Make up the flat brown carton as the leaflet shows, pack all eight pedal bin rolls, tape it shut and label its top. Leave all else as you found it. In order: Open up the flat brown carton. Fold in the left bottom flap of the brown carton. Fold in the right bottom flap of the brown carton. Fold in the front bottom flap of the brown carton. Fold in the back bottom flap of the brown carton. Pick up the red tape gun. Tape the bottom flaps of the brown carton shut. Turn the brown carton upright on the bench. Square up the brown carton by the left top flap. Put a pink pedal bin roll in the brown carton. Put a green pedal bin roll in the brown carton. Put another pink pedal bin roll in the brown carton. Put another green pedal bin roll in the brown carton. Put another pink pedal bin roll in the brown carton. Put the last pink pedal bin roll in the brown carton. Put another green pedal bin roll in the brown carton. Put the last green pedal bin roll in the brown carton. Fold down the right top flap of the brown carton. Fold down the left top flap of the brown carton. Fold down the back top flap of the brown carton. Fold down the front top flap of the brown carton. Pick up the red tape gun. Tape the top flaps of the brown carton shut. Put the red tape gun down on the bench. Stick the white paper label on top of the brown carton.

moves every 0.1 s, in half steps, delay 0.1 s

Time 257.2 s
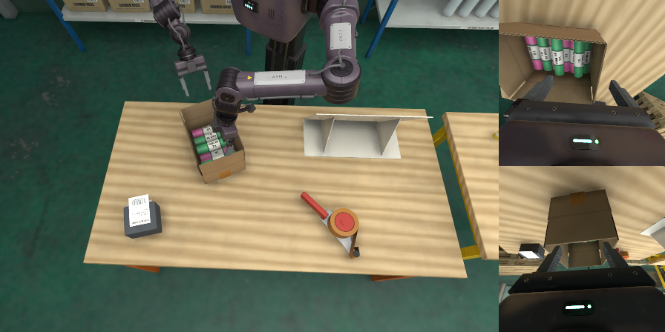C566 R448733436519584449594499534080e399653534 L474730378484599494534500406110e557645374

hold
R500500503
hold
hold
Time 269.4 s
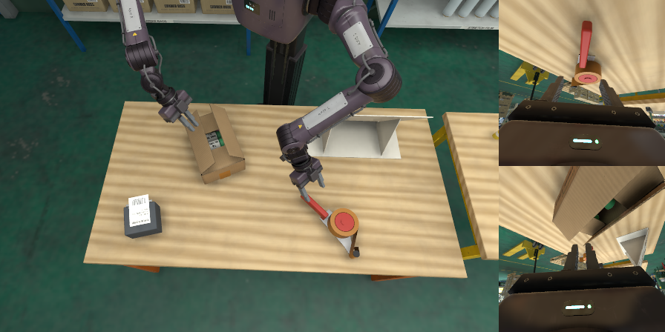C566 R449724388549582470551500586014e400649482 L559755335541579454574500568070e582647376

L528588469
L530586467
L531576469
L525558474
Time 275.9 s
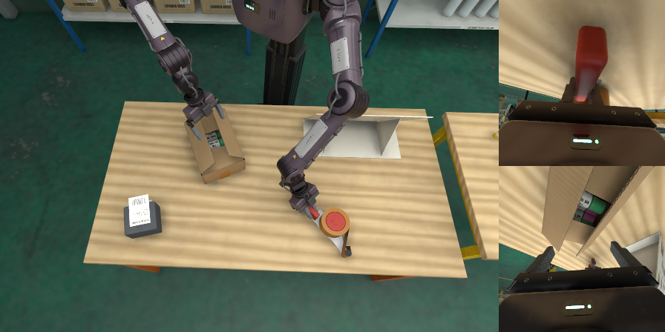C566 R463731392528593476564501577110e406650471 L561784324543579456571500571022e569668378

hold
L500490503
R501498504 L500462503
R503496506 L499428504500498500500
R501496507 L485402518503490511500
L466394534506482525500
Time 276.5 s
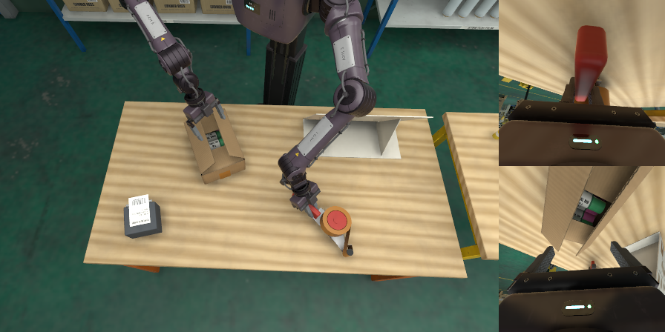C566 R464731392528593476564500577110e406650471 L561777324543580457570501571022e573662376

R500498506 L445402552509472540500
L429414568513466547500e555454513
L420416575517466548500e552464515
L415418577519466547500
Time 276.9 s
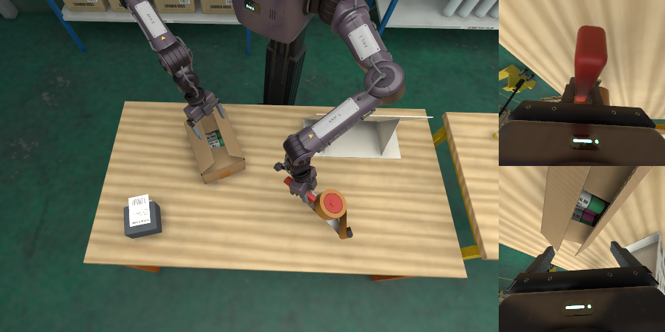C566 R464731392528593476564501577110e406650471 L550756334524593471552513585022e589649378

L415418577523466545500
L415416577527466547500
L417416578531468545500
L415416579533470544500
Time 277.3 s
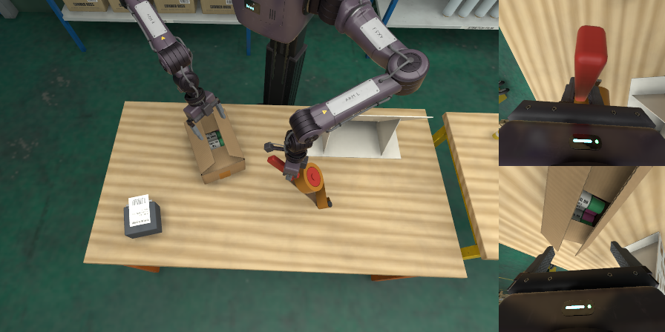C566 R464731392528593476564500577110e406650471 L531739351493599491522510597022e601645383

L415414579537472542500
L415410579543474539500
L415410579547478538500e511496506
L415410579550482538500e508498503
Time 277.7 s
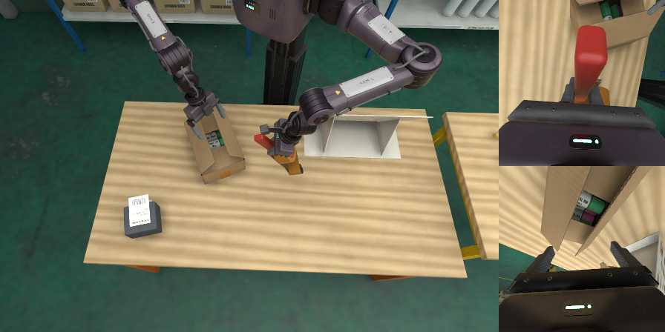C566 R464731392528593476564501577110e406650471 L513720368461591514500485599022e608645388

L417408581554488534500e497502497
L421406582557496531500
L421404582558504527500
L425406581559510522500
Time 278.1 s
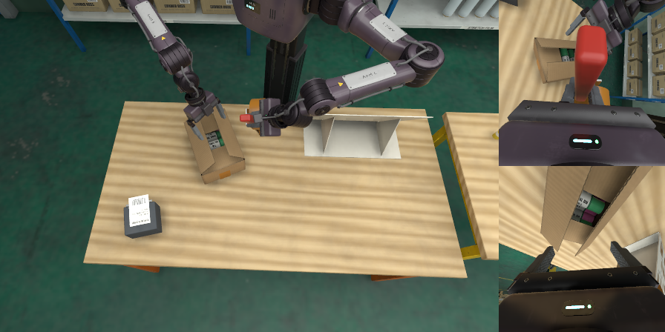C566 R464731392528593476564501577110e406650471 L495701385437566541499447585022e609645389

L439420569552514515500
L455436554538514510500
L473462533521510504500
hold
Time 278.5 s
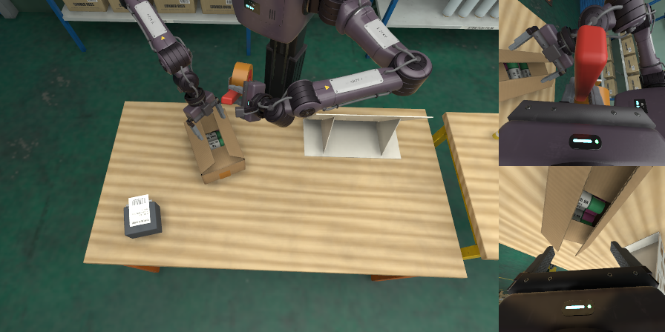C566 R464731392528593476564501577110e406650471 L482684399436538566513420559022e601649384

L500496506
L501498504503500500500
hold
hold
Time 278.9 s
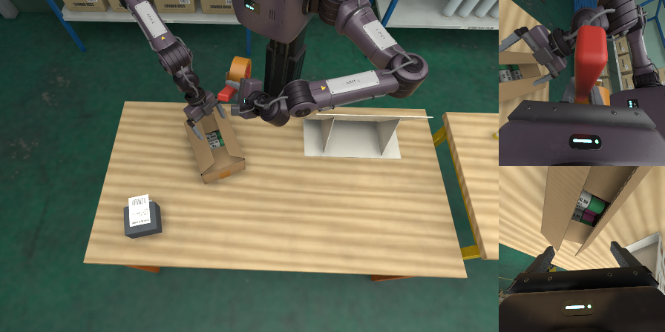C566 R464731392528593476564501577110e406650471 L481683400437536569515419556022e600649383

hold
L496496504
hold
hold
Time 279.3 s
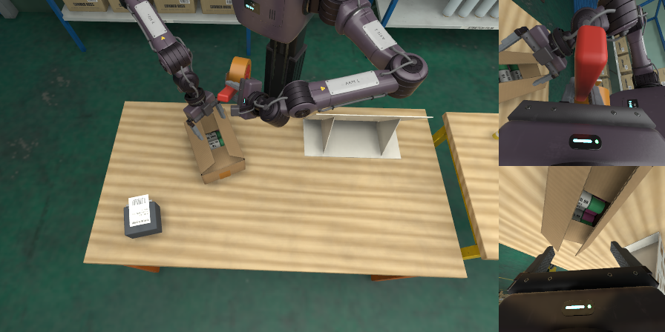C566 R464731392528593476564501577110e406650471 L481683400437536569515419556022e600649383

hold
R507516487486490477500 L468506530490490501500
R511532472472484458500 L434516558480478503500
R506538472469484455500 L418520571479476501500e465510485
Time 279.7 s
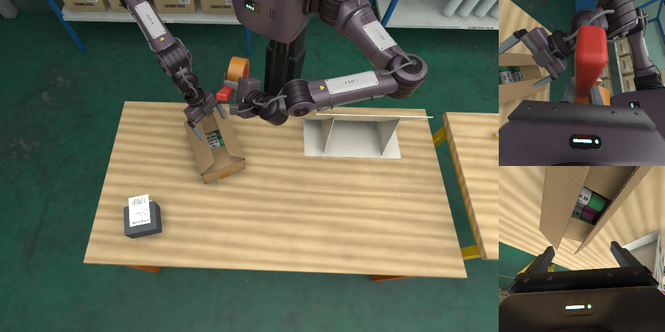C566 R465732390535590473562499579110e405652473 L478683402434538565513421560022e599650383

R506538475470486459500 L417516570477478500500e445506476
R506544483479490473500 L421518565477478500500e431508473
R503552492487496487500 L427518562479476501500e416506473
R503554497494498494500 L435520560477478500500e404510478
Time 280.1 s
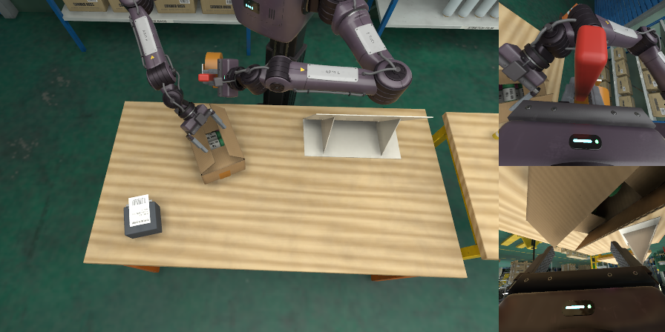C566 R466742385562569462553499585110e404665480 L459689417424548543501434575022e588652378

R503554503 L442528558475480500500e398512483
R501552504 L451538555472482497500
R500558506 L462550550472482494500
R500556506 L470558541470484493500
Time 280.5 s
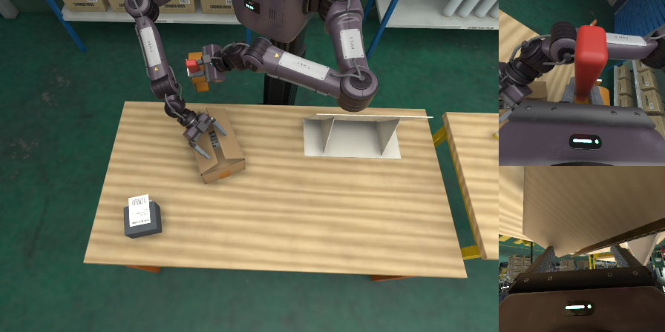C566 R466752384564566461552500585110e407671478 L446696429419555519488452587022e566653374

R497550503 L480566537466486492500
R496534501 L486568534466486492500
R499524507 L487570533466484492500
L487570533466484492500
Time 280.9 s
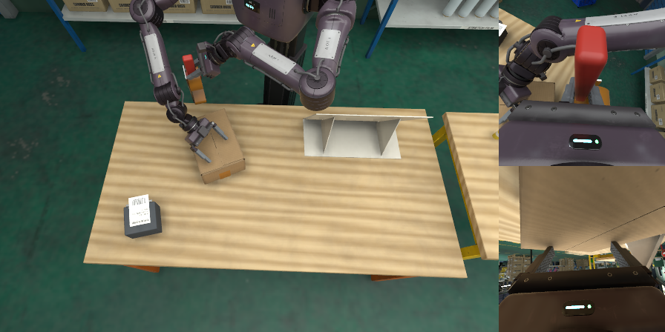C566 R467759383565565460552500586110e410675476 L441710437421561494475477594022e542658379

L490562533469488492500
L496534521483492494500
L501508507496498499500
hold
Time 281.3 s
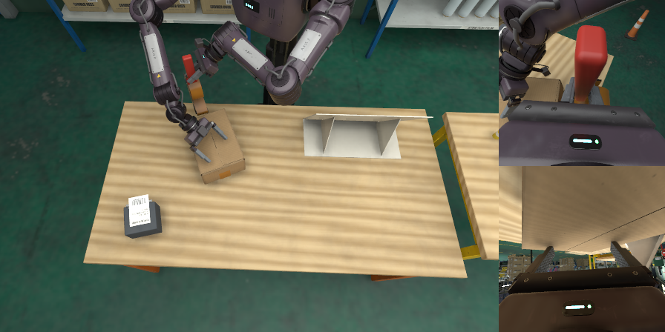C566 R466759384565564460552500585110e410675477 L438723444426562472465500594022e524670391

hold
hold
hold
L501496501
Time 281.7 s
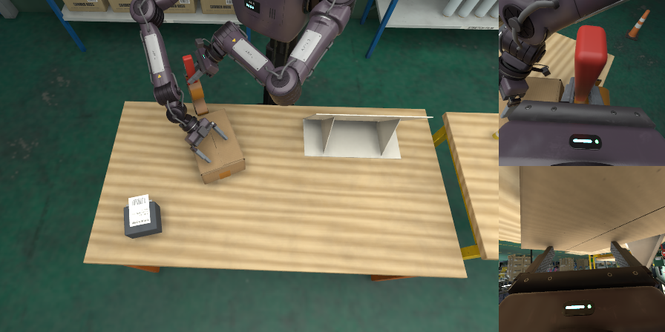C566 R467759383565564460552500585110e410675476 L438723443426562473466500594022e524669391

hold
L504496499
hold
hold
